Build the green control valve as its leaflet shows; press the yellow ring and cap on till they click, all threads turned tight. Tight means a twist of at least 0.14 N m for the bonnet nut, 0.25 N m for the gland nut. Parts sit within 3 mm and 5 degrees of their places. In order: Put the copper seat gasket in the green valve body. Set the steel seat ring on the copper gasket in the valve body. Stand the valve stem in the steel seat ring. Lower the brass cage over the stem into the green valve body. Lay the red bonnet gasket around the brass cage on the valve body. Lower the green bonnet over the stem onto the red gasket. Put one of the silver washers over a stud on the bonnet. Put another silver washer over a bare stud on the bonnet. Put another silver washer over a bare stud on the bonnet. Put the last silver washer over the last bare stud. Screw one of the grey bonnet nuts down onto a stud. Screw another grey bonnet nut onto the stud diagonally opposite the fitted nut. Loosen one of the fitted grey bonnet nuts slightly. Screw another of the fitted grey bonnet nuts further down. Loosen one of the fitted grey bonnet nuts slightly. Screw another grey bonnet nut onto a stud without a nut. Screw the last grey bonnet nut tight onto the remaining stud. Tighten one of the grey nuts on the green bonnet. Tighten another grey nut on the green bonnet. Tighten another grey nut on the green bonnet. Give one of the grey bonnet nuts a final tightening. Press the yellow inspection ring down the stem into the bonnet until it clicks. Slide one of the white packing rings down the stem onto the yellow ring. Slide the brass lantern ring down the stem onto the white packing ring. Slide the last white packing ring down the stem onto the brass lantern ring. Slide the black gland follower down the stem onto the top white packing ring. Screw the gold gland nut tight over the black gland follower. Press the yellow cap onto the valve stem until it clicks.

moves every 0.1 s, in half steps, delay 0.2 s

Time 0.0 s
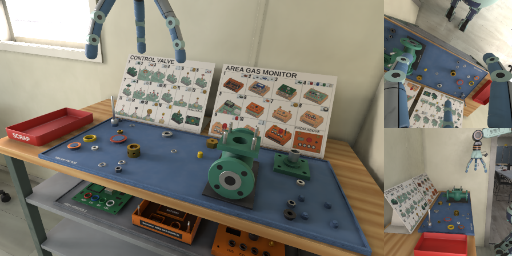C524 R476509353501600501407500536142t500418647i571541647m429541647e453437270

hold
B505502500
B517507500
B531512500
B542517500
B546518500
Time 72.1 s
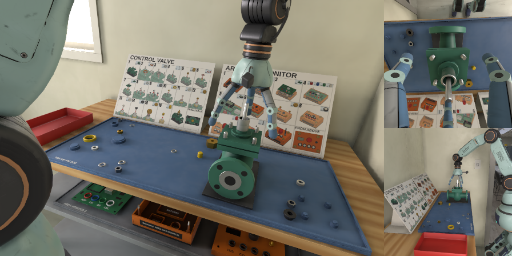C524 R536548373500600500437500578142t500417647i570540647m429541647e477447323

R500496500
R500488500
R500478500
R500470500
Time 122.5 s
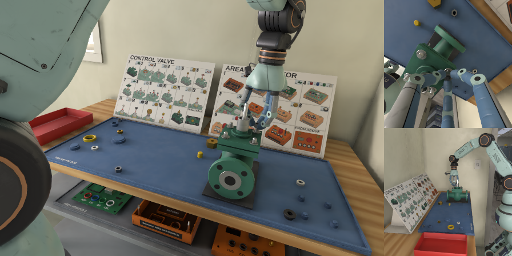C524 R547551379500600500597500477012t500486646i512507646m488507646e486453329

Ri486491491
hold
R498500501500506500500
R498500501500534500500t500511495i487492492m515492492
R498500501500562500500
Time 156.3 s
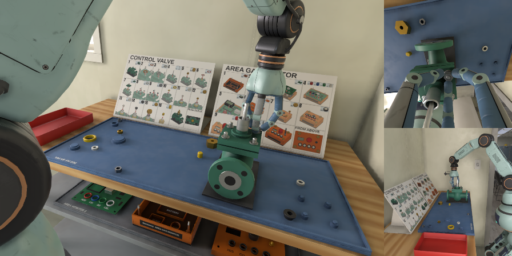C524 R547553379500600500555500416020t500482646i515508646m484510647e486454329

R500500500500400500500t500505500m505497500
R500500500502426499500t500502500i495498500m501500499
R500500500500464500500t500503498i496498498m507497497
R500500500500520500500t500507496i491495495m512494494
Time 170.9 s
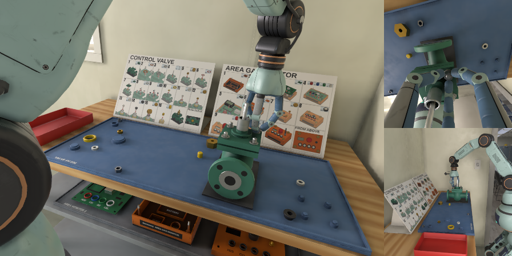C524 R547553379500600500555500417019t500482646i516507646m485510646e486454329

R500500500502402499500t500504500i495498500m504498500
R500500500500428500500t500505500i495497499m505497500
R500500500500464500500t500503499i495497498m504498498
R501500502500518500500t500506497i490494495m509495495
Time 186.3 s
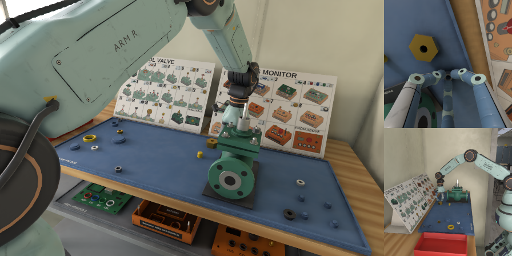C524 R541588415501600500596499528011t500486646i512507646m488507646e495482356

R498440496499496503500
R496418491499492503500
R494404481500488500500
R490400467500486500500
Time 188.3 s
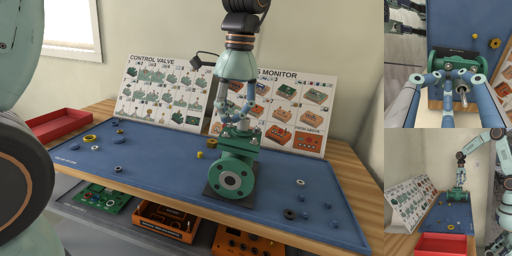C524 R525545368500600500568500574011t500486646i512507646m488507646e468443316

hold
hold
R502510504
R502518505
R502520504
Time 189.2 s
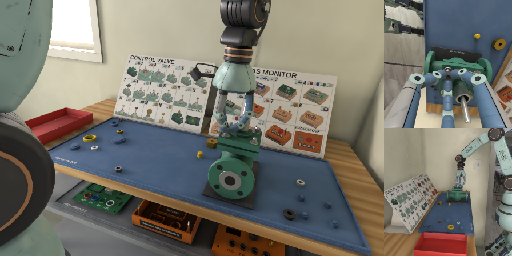C524 R525551369500600500567500574011t500486646i512507646m488507646e470444318

hold
hold
R499494498
R499482498
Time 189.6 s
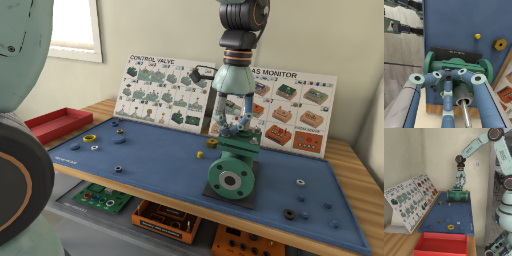C524 R525552369500600500567500574011t500487645i512508646m488507646e471444319

R500476500
R500476500
hold
R500496500
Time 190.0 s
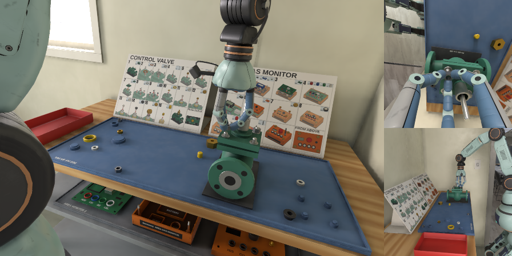C524 R525548369500600500567500574011t500487646i512508646m488507646e469443317

hold
hold
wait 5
R500512500
R500522500
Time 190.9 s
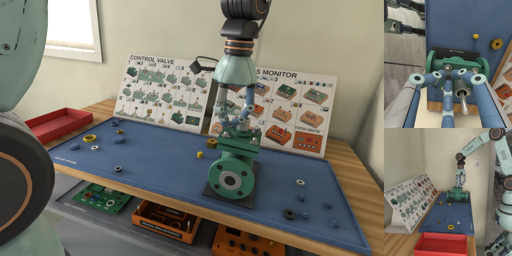C524 R525547369500600500567500574011t500487646i512508646m488507646e469443317

R500520500
R500514500t500511495m516491490
R500514500
R500514500
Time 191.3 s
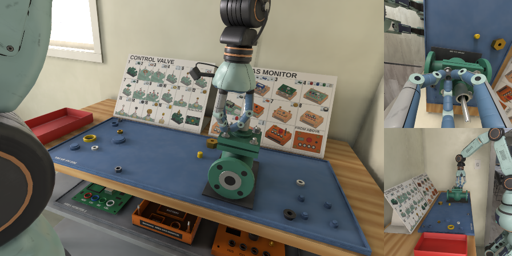C524 R525550369500600500567500574011t500487646i512508646m488507646e470444318

R500508500
hold
Rm515492491
hold
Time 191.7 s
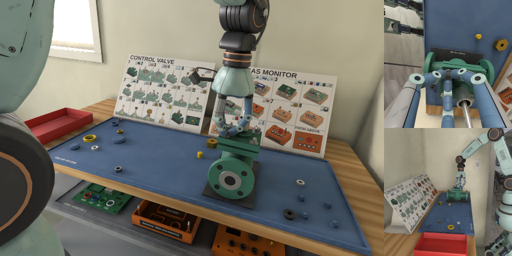C524 R525552369500600500567500574011t500486646i513507646m489506646e471444319

R500500500502506499500
R500500500500534500500t500511494i486492492m514493492
R501500502500564500500
R501500502500576500500t500511495i486493493m513492493
R501500502500580500500t500511495i487494493m513493493
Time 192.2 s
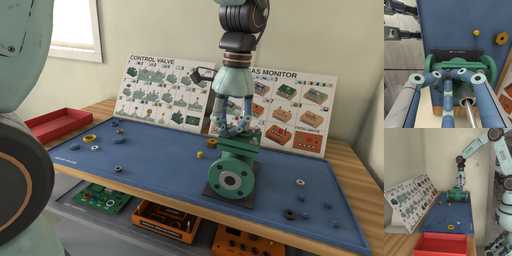C524 R525552369500600500579500561011t500486646i513507646m489507646e471444319

R501500502500578500500
R501500502500572500500t500508496i490495495m510495495
R501500502500548500500t500503499i497498499m504498499
R502500504500520500500t500499500i501500500m499500500
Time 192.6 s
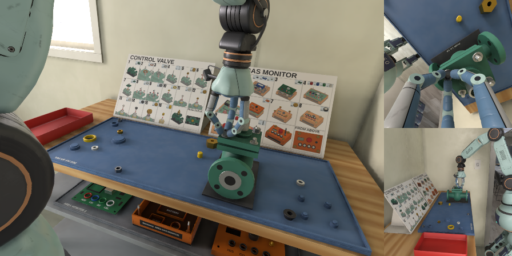C524 R525552369500600500599500512012t500486646i512507646m488506646e471444319

R502500504500484500500t500497500i503501500m498502500
R501502502500454500500t500495500i505503500m497503499
R500502500500426500500t500493499i506504500m494505499
R500500500500404500500t500504500i497499501m500501500
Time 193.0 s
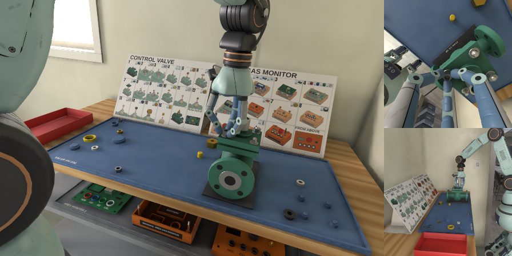C524 R525552369500600500600500501017t500483647i514507646m485508647e471444319

R500500500502396499500t500505500i497499500m499500500
R500500500502402499500t500504500i496498500m499500500
R500500500500430500500t500499499i496497500
R500500500498466501500t500505498i495497498m505497498
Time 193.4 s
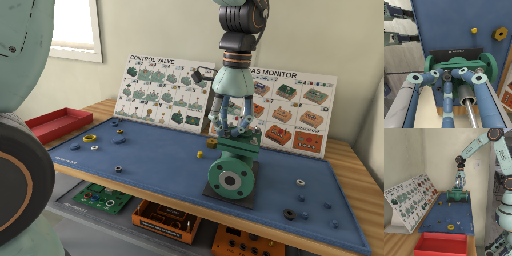C524 R525553369500600500575499566020t500482647i514508646m483510646e471444319

R500500500500518500500t500509497i491495495m511494496
R500500500500564500500
R502498499500590500500t500506497i494496496m504497498
R503500501500600500500t500506497i493495496m505497498
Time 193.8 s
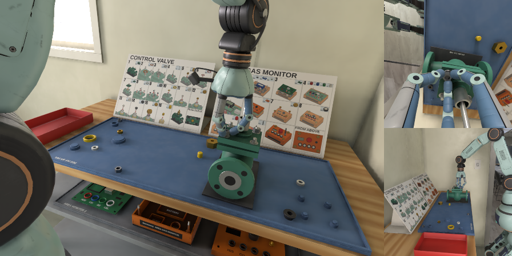C524 R525553369500600500569500572013t500485646i512507646m487507645e471444319

R501500502500598500500t500508497i491494495m506496497
R500498500500590500500t500506497i493496496m505497497
R500498500500558500500t500502499i498499499m502499499
Rt500499500i502501500m499501500
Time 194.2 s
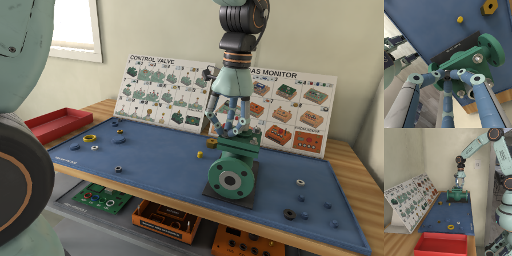C524 R525553369500600500600500508013t500485646i511507646m487507645e471444319

R501500502500484500500t500497500i503502500m497502500
R500500500500454500500t500495500i505502500m496502500
R500500500500424500500t500494500i506503501m494503501
R500500500500404500500t500504500i498498501m501499502
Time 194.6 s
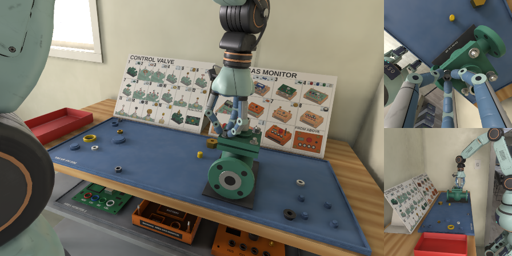C524 R525553369500600500600500501018t500482646i514508646m485509645e471444319

R500500500500398500500t500505500i497498500m507496501
R500500500500400500500i496498500m505497500
R500500500500428500500t500499500i496498500m505497500
R500500500500464500500t500503498i496498498m503498498
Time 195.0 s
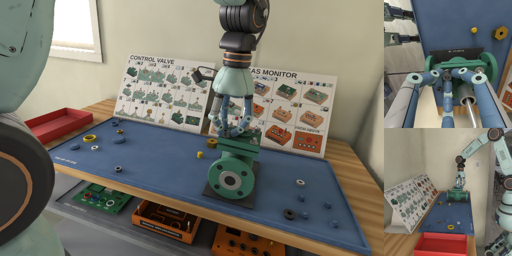C524 R525552369500600500575500566017t500482647i514508647m486508647e471444319

R500500500500518500500t500508496i492495495m508496495
R500502500500566500500t500510496i489494493m511494493
R500500500500592500500
R500498500500602500500t500507497i491495495m508495495
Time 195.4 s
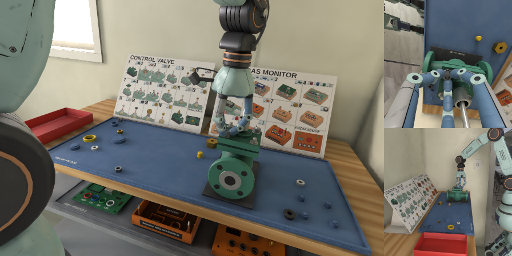C524 R525553369500600500569500573013t500484646i512507646m489507646e471444319

R500498500500600500500t500508497i490494495m509494495
R500500500500588500500t500507497i492495496m508495496
R501500502500558500500t500502499i497498499m503498499
Rt500499500i501501500m499501500
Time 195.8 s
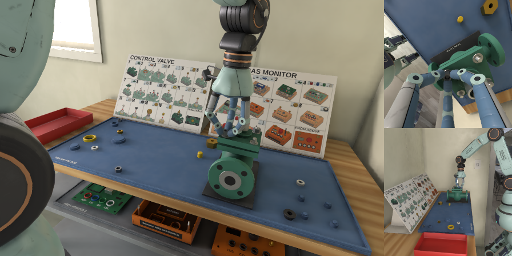C524 R525553369500600500600500508012t500484646i512507646m488507646e471444319

R499500503500484500500t500497500i503502500m498502500
R498500501500454500500t500495500i505502500m496502500
R500500500500424500500t500494500i506503500m494504500
R500500500500404500500t500504501i497498501m503499501
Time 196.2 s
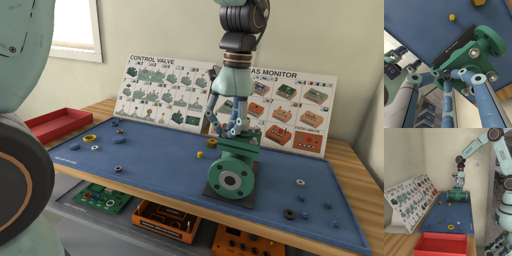C524 R525553369500600500600500501017t500482646i513508646m486508646e471444319

R500500500500398500500i497498501m503498501
R500500500500400500500t500505500m504497500
R500500500500428500500t500502499i498499499m502499499
R500500500501460502500t500506497i494496496m507497496
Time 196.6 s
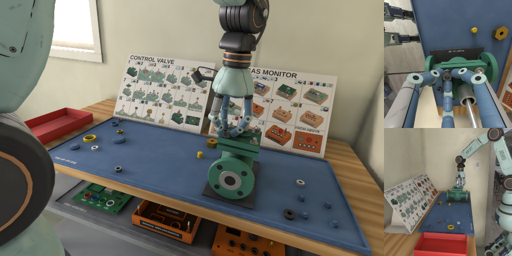C524 R525553369500600500575500566017t500482648i514508647m486508647e471444319

R500500500501482502500t500509496i489494494m511494494
R502500499500494500500t500511495i487493493m513493493
Ri488493493
hold
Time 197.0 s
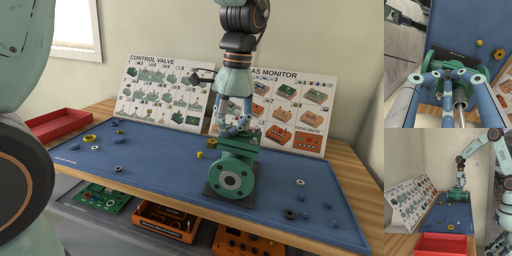C524 R525553369500600500554500584012t500484646i512507646m488507646e471444319

R500498500500504500500
R500498500500530500500
R500500500500564500500
R500500500500588500500
